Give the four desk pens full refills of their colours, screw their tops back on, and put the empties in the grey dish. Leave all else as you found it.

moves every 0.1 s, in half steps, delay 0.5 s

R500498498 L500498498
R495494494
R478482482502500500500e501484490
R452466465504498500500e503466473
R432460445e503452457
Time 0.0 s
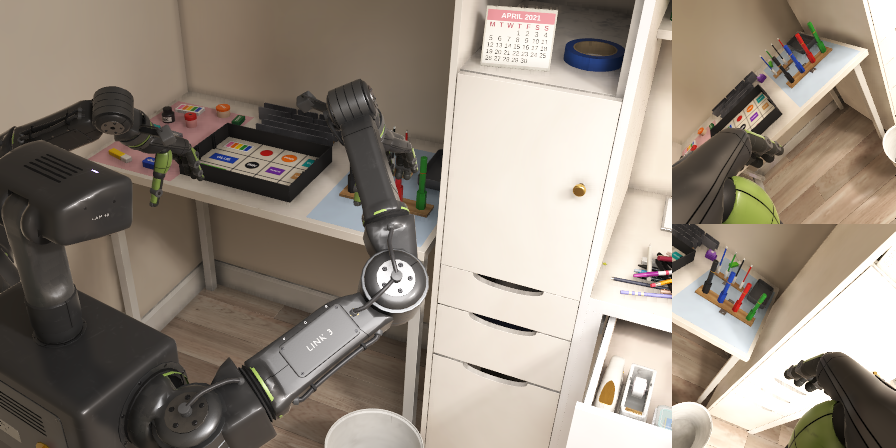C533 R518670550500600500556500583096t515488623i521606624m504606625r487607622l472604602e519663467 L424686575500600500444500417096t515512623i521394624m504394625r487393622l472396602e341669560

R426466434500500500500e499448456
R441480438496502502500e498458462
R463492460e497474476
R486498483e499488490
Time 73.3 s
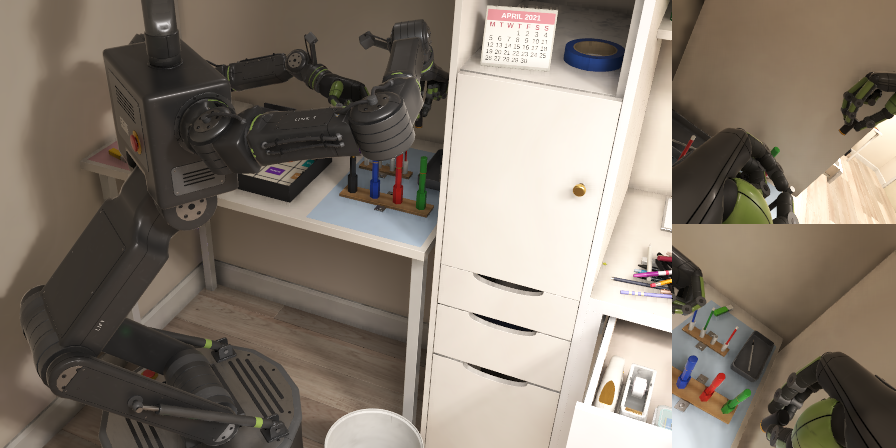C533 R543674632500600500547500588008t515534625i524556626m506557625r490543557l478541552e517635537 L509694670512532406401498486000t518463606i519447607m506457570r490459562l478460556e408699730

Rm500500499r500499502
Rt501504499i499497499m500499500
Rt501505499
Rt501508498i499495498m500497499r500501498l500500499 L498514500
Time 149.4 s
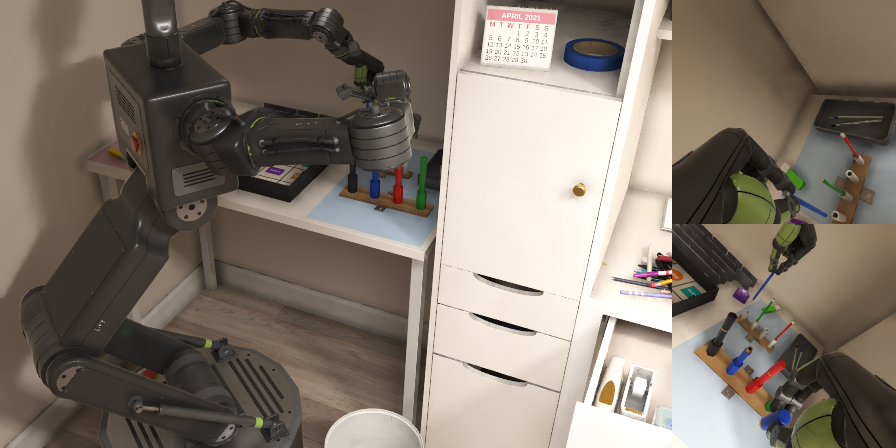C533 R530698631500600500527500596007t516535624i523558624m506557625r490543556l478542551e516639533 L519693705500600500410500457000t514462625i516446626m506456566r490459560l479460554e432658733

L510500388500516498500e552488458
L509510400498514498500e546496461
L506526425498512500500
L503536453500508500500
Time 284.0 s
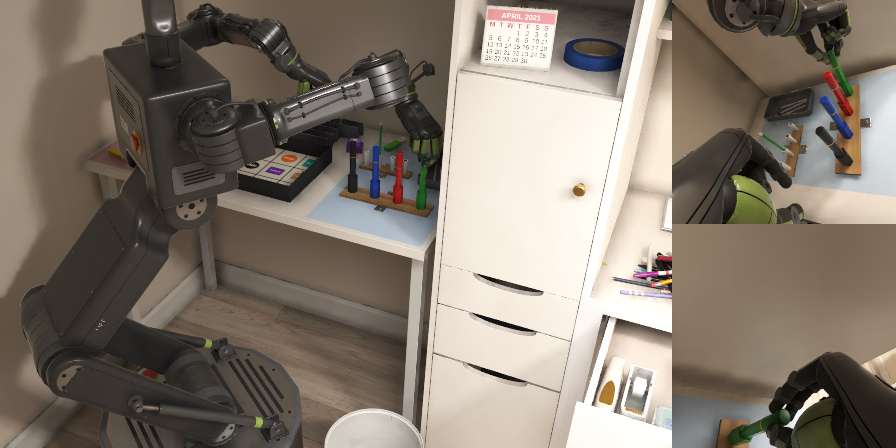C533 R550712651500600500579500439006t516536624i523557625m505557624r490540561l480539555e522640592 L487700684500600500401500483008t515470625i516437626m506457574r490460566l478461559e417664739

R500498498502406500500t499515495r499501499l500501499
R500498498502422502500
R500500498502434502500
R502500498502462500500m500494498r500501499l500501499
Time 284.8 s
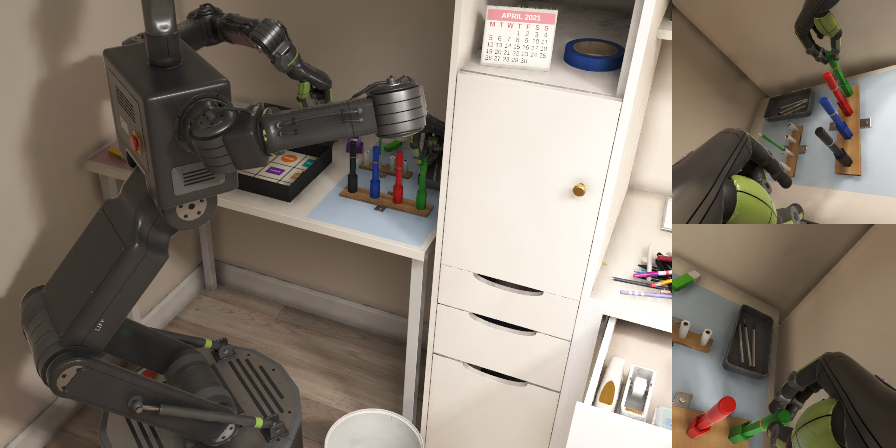C533 R550712651500600500561500579006t516536624i524557625m505558624r490541557l478541552e525641559 L487700683500600500401500483008t515470625i516437626m506457574r490460566l478461559e417664739

R498498498500506500500t499504499i499497499m500498499
R498498500500514500500t501500500i500501500m499500500r500499500
R498498500500536500500t500498500i500503500m499502500
R498498500500564500500t500497500i500505500m499505500
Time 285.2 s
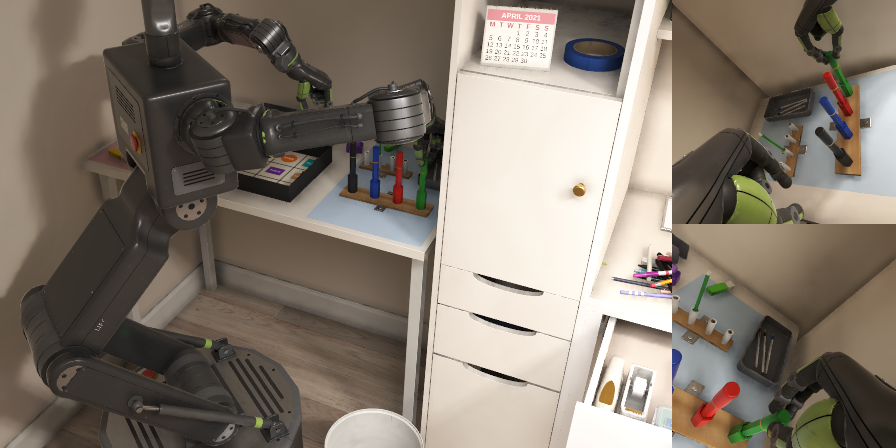C533 R550712651500600500552500586006t515536624i523557625m506558625r490542556l478542551e525641558 L487700683500600500401500483008t515470625i516437626m506457574r490460566l478461559e417664739

R498498498500584500500t500495500i500508500m500507500r500499502l500499501
R498498500500600500500m501505500r500499506l501498505
R498498500500614500500t500497500i500503500m501502500r500499505l500499504
R498498500500620498500l500499502
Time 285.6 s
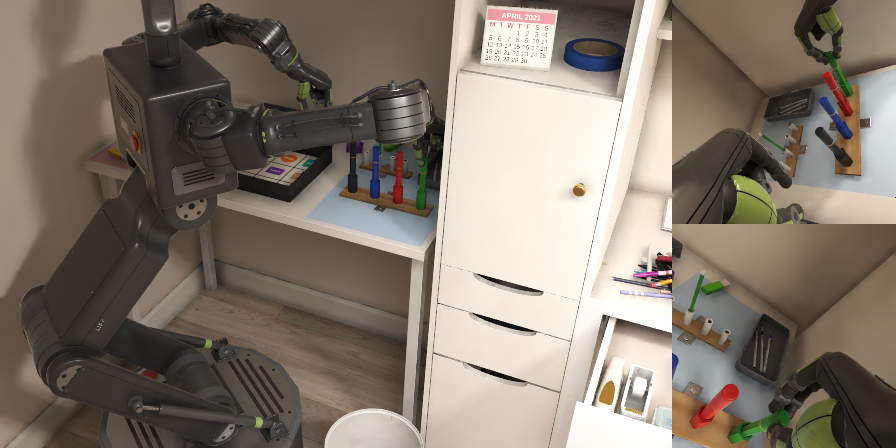C533 R550712651500600500558500581009t515534624i524558625m506559625r490542556l478542551e525640560 L487700683500600500401500483008t515470625i516437626m506457574r490460566l478461559e417664739

R498498500498622500500r500501504l501499504
R498498498498622500500l501499504
R498498498498622500500l501500504
R496500498500620500500r500500502
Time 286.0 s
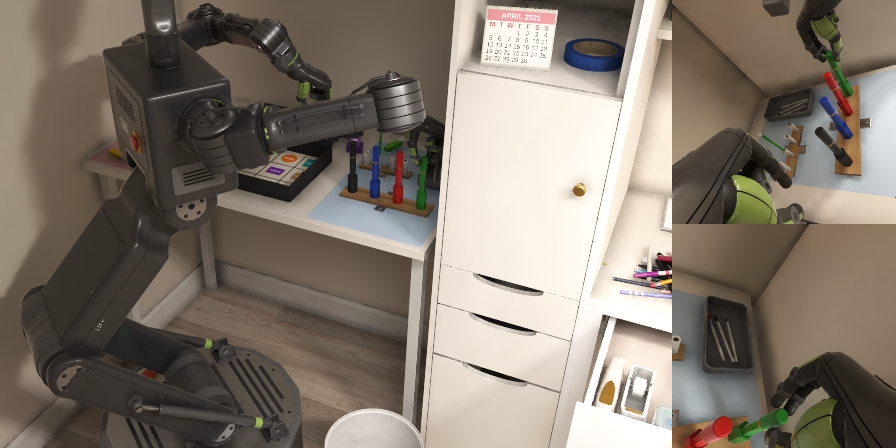C533 R550712651500600500596500529021t515529624i524565625m506565625r490541560l478540554e525639573 L487700683500600500401500483008t515470625i516437626m506457574r490460566l478461559e417664739

R496500498500618500500r500499501l500500501
R498500496500608500500
R498500496500594500500r500499501
R500498496500580500500e461526565
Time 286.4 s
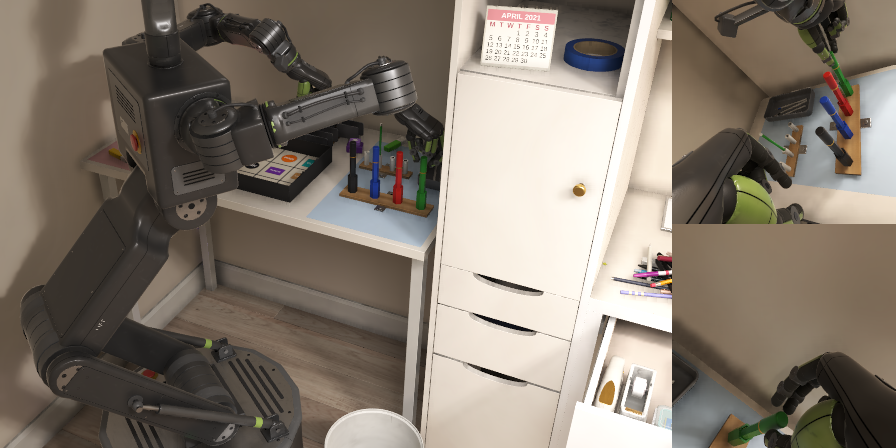C533 R550712651500600500582500443022t515529624i524565625m506565625r490541564l479539558e521643595 L487700684500600500401500483008t515470625i516437626m506457574r490460566l478461559e417664739

R500498496500546500500
hold
hold
R502498496502500500500
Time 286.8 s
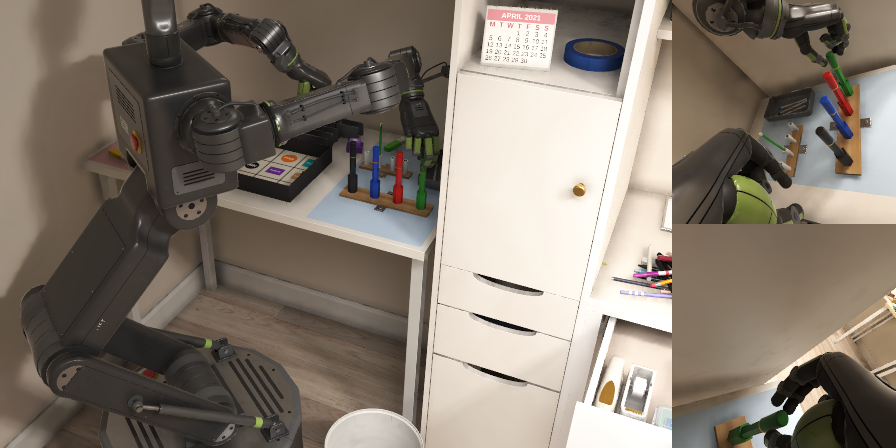C533 R550713651500600500512500401022t515529624i524565625m506565625r490541566l479539560e515653611 L487700684500600500401500483008t515470625i516437626m506457574r490460566l478461559e417664739

hold
hold
R498498498500498500500t500505500i500495500m500495500
R498498498500496500500
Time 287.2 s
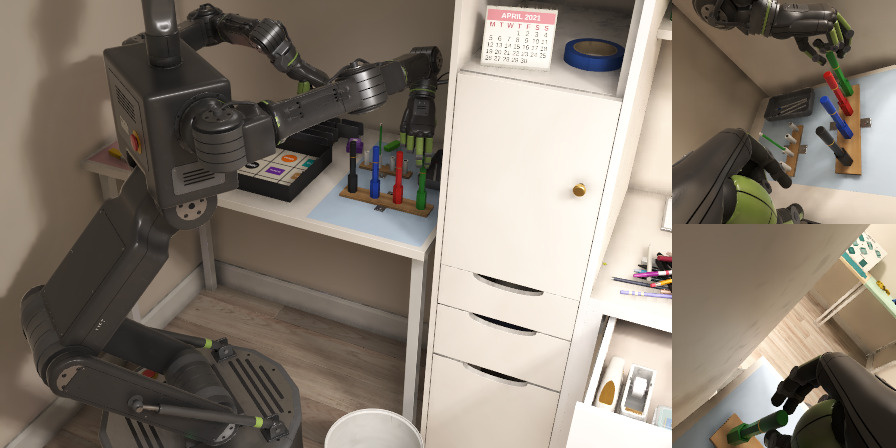C533 R550713651500600499484499401022t515529624i524565625m506565625r490540566l479539560e512654616 L487700684500600500401500483008t515470625i516437626m506457574r490460566l478461559e417664739

R498498496500494500500i500495500m500495500
R500498496500494500500t500504500i500495500m500496500
R500498496500494500500t500502499i500498499m500499499
R500498496500486500500t501509497i499496498m500497498r500500498l500500498
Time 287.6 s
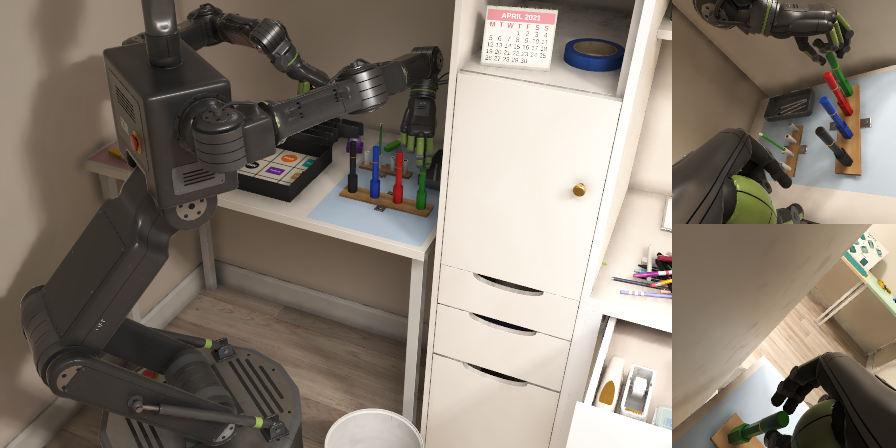C533 R550713651500600500484500401021t515529624i524565625m506565625r490540566l479539560e512654616 L487700684500600500401500483008t515470625i516437626m506457574r490460566l478461559e417664739

R500496496500456500500t501516494i498494497m499494497r500500497
R498498496500426500500t502517494i498492497m499492497l501500497e529470449
R498496496500406500500r500500497
R500496496502392500500t501515495r500500497l501501497
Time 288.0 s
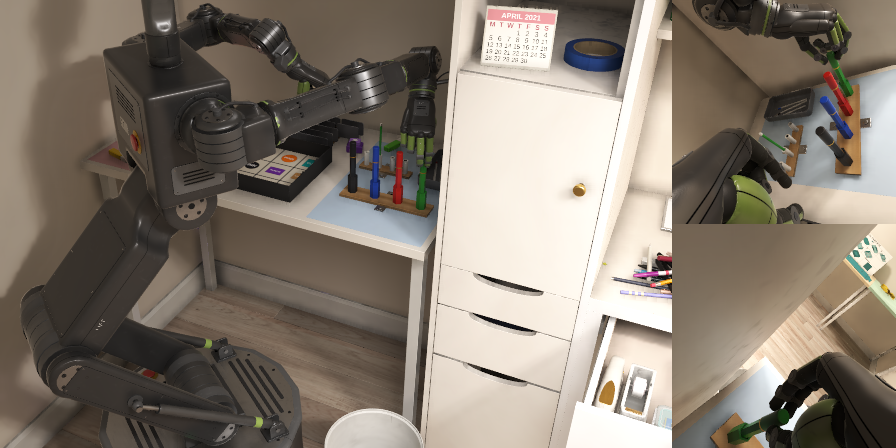C533 R550713651500600500488500401011t515533625i524559626m506559625r490540566l479539560e512653615 L487700684500600500401500483008t515470625i516437626m506457574r490460566l478461559e417664739

R498498496502384500500r500500497
R498498496500380500500r500500497l500500498
R498498498500380500500m500494498r500500497l500500498
R498498498500380502500
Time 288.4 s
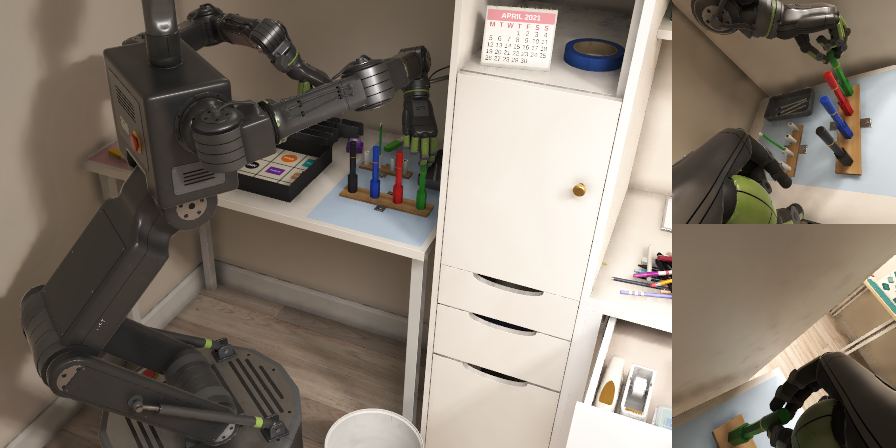C533 R550713651500600499527500404008t515536623i523559625m506558624r490540563l479539557e517647605 L487700684500600500401500483008t515470625i516437626m506457574r490460566l478461559e417664739

R498498498500380502500m500494497r499501498l500501498
R498498498500380500500
R498498498502388500500
R498500498502408502500r500501499l500501499e500510432
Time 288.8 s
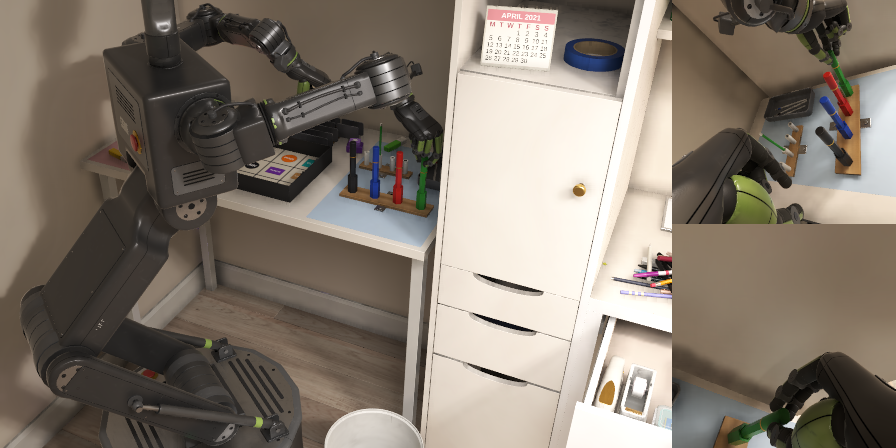C533 R550712651500600500591500458007t515536624i523559625m506558624r491540560l479540554e523638587 L487700683500600500401500483008t515470625i516437626m506457574r490460566l478461559e417664739

R498500498502422502500
R500500498500434500500
R500498498500460500500r500502499
R500498500
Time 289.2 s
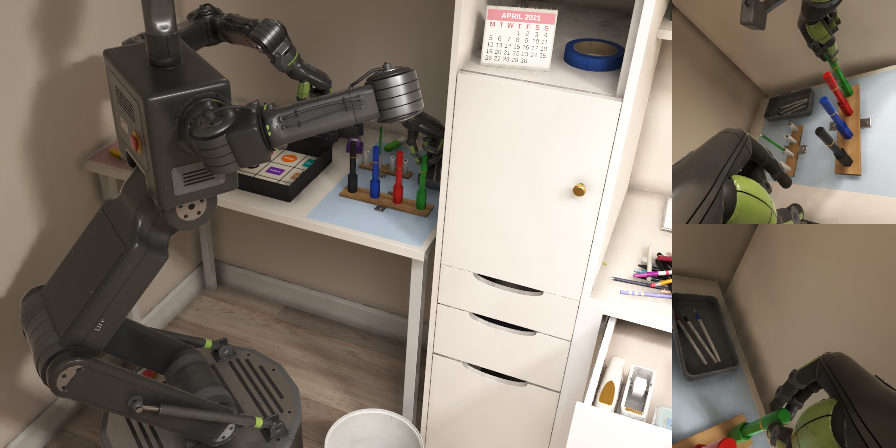C533 R550712651500600499590500544007t515536624i523559625m506558624r490541557l479541552e525639566 L487700683500600500401500483008t515470625i516437626m506457574r490460566l478461559e417664739

hold
hold
hold
hold
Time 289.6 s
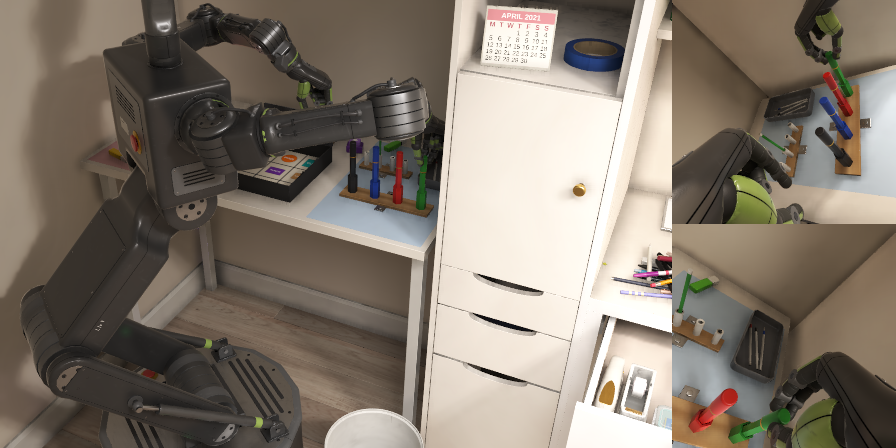C533 R550712651500600500554500584007t515536624i523559625m506558624r490542556l478542551e525641559 L487700683500600500401500483008t515470625i516437626m506457574r490460566l478461559e417664739

R498498500
R498498502
Rt500515495
hold
hold
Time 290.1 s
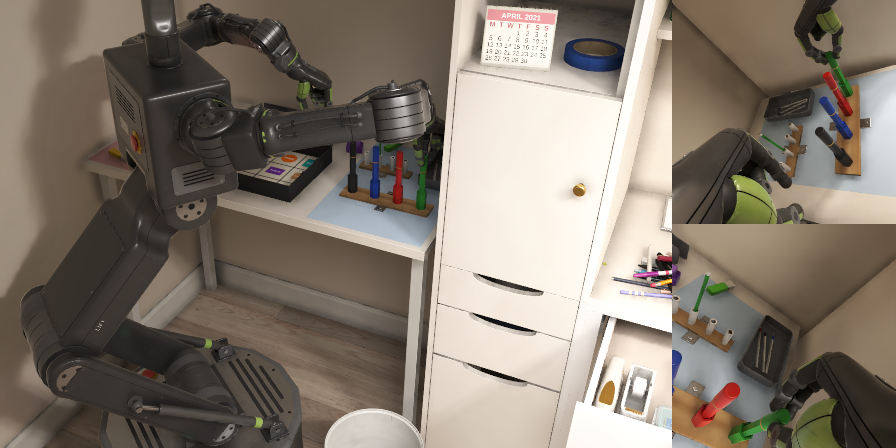C533 R550712651500600500552500586007t515536624i523559625m506558624r490543556l478542551e525641559 L487700683500600500401500483008t515470625i516437626m506457574r490460566l478461559e417664739

R498498498500508500500t500511496i499495498m500496498
R498498498500520500500t500503499i500498499m500499499
R498498498500546500500t500499500i500501500m500501500
R498498500500570500500t501497500i500504500m500503500
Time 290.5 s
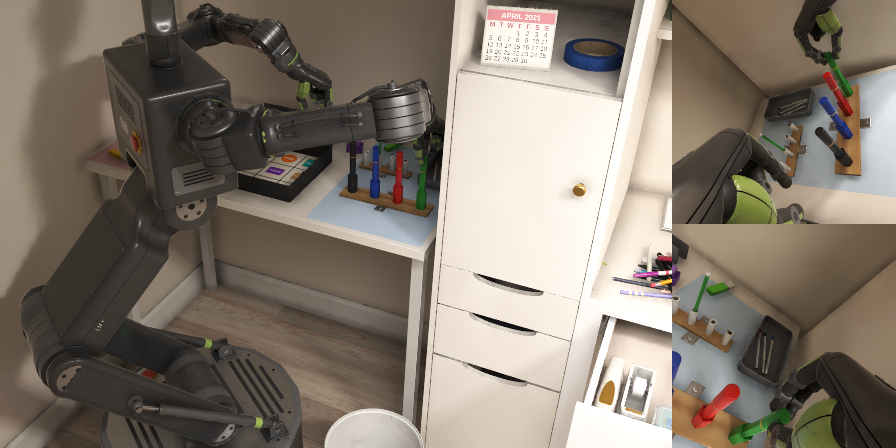C533 R550712652500600500552500585007t515536624i523558625m506558624r490543556l478542551e525641559 L487700683500600500401500483008t515470625i516437626m506457574r490460566l478461559e417664739

R498498502500588498500t501496500i500504500m500503500
R498498502500604498500
R498498500500616500500t500497500i500502500m500503500r500498504l500500502
R498498498500622500500i500502501m500503501l500499503
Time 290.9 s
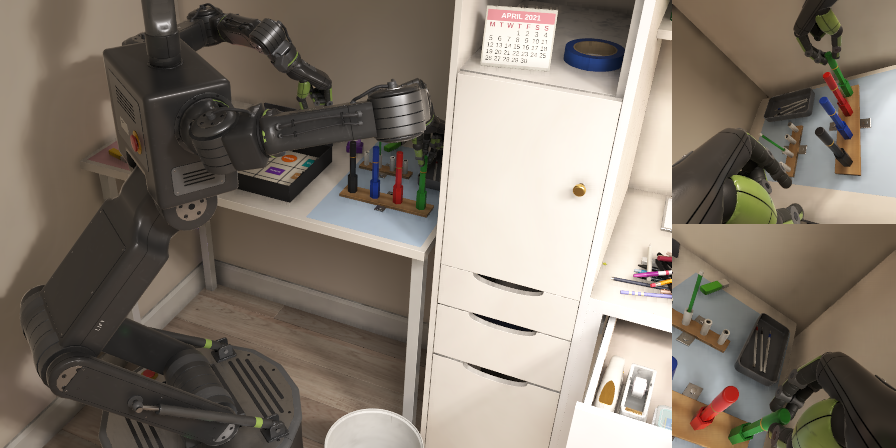C533 R550712651500600500561500579009t514535624i524559625m506559624r490543556l478542551e525640561 L487700683500600500401500483008t515470625i516437626m506457574r490460566l478461559e417664739

R498498498498622500500t500498501r500498507l501497504
R498498498498622500500l501498505
R498498498498622500500r500500504l500500503
R496498498500620500500m501500500r500500502l500500503
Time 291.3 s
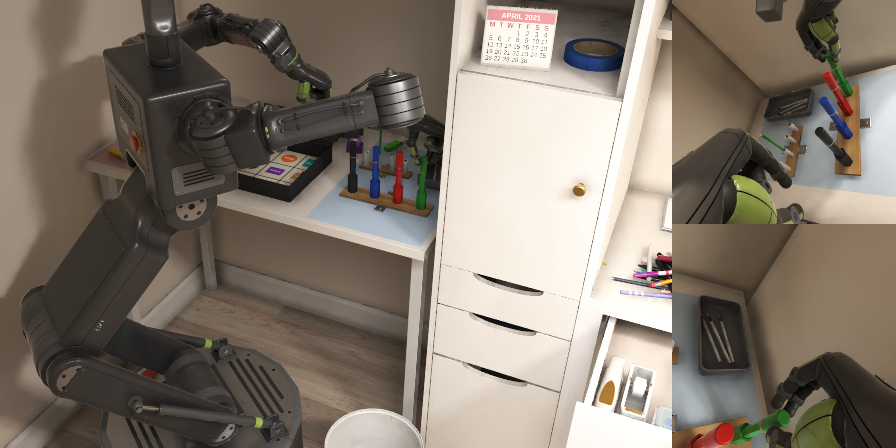C533 R550712652500600500597500522017t515531624i524563625m506562624r490543556l478542551e525639576 L487700683500600500401500483008t515470625i516437626m506457574r490460566l478461559e417664739

R496498498500616500500r500500502
R498500498500602500500
R498500496500588500500l500500501
R499498494500570500500e464520558
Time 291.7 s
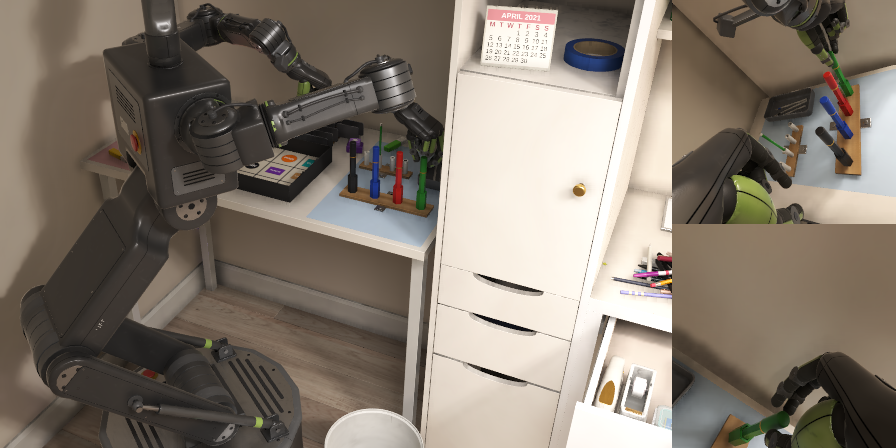C533 R550712652500600500578500437021t515529625i524565626m506565625r490540563l479539557e521644597 L487700684500600500401500483008t515470625i516437626m506457574r490460566l478461559e417664739

R500498496500538500500
hold
hold
hold
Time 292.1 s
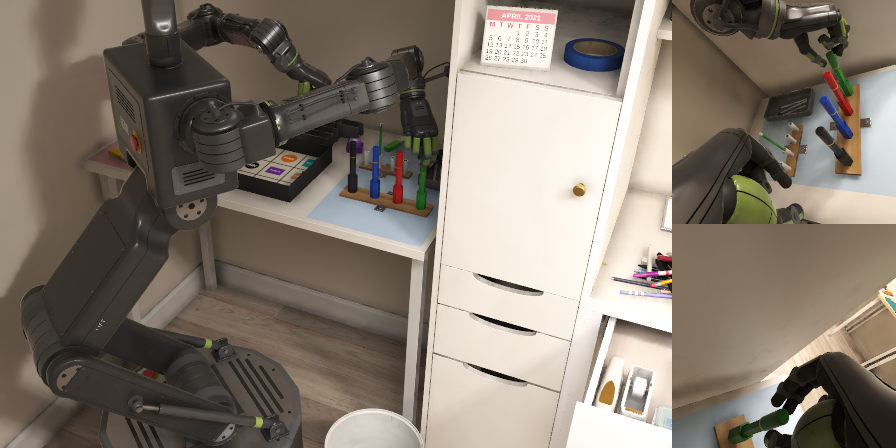C533 R550712652500600500508500400021t515528625i524565626m507565625r490540566l479539559e514653612 L487700684500600500401500483008t515470625i516437626m506457574r490460566l478461559e417664739

hold
hold
R499498494
hold
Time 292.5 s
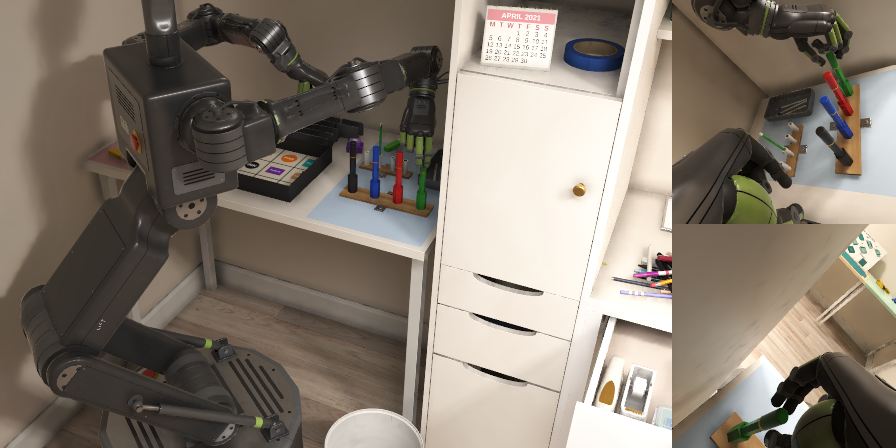C533 R550712652500600499483499401021t515528625i524565626m507565625r490540566l478539559e511653617 L487700684500600500401500483008t515470625i516437626m506457574r490460566l478461559e417664739

hold
hold
R500496496500498500500t500506500i500494500m500495500
R499496494500496500500
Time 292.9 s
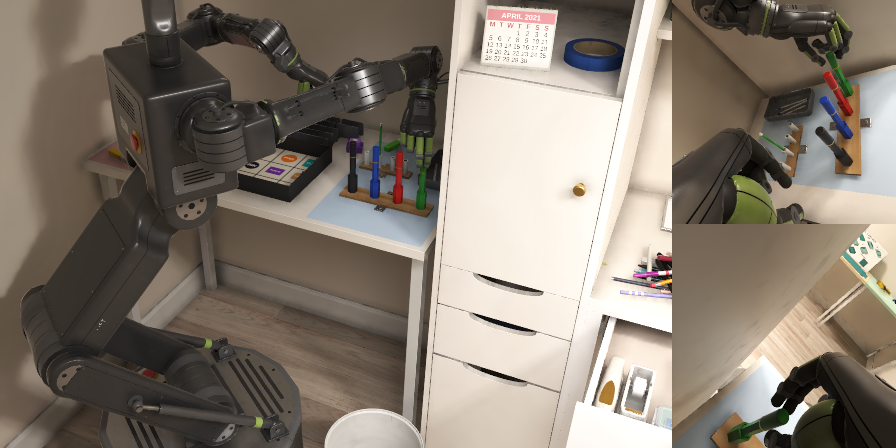C533 R550713651500600500484500401021t515528625i524565626m507565625r490540566l478539559e511653616 L487700684500600500401500483008t515470625i516437626m506457574r490460566l478461559e417664739

R499498494500496500500t500506500i500494500m500495500
R498498496500496500500t500503499i500498499m500498499
R498498496500494500500t501509497i499496498m499496498r500500499l501500499
R500498496500486500500t502515494i499493497m499494497r500500497l501500497e507502489
R500498496502456500500t502518493i498492497m499492496
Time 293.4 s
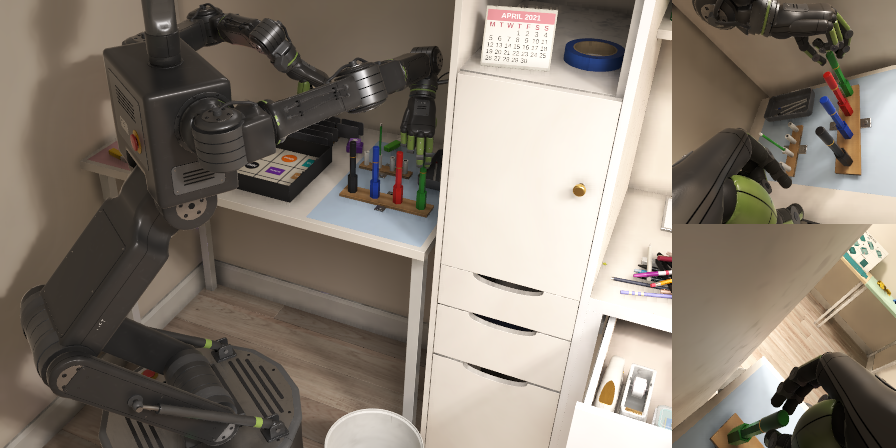C533 R550712651500600500485499401015t515531625i524562626m507562625r490540566l478539559e512653615 L487700684500600500401500483008t515470625i516437626m506457574r490460566l478461559e417664739

R500498496502426500500t502516494m500493497r500500497l501500497e530472448
R500498496500406500500r500500497
R500498496500392500500r500500497l500500498
R498498496500382500500t501516494i499492497r500500497l500500498
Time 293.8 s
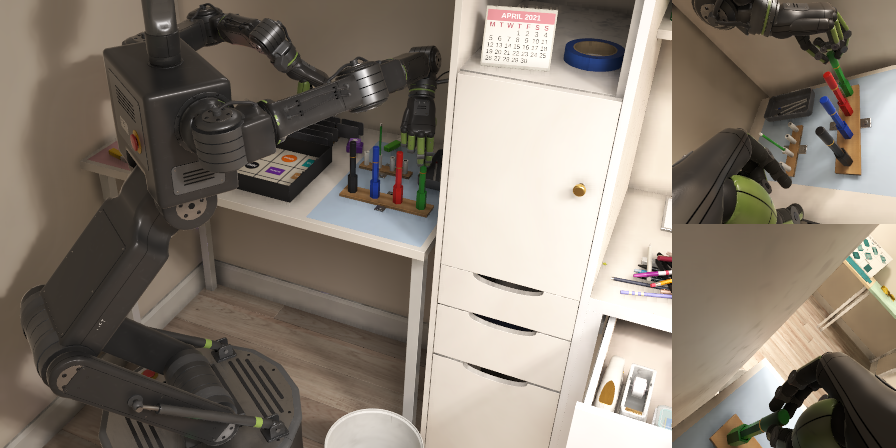C533 R550712651500600499489499401008t515535624i523558625m506559625r490540565l479539559e513652614 L487700684500600500401500483008t515470625i516437626m506457574r490460566l478461559e417664739

R498498496500380500500
R498498498500380500500r500501497l500501498
R500498498500380502500
R500498498500378502500
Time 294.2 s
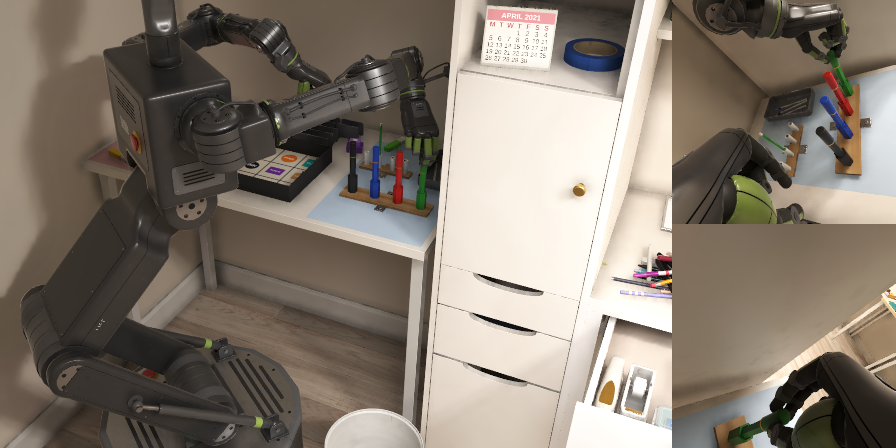C533 R550712651500600500545500411007t515536624i523558625m506558624r490540561l479539555e519644601 L487700684500600500401500483008t515470625i516437626m506457574r490460566l478461559e417664739

R498498498502380502500t500515494r499501499l500501499
R498498498502388500500e504506409
R500498498502406500500
R500498498502420502500r500501499l500501499
